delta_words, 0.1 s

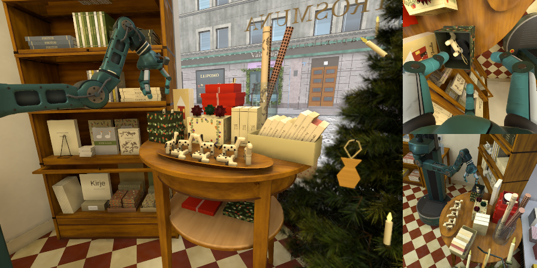R -196 1 800, 3 99 16, -90 10 -43, 91, tips 0 -54 153, 46 27 153, -47 27 153. Camera 530, -1 22 97, 100 3 0

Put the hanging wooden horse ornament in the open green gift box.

done
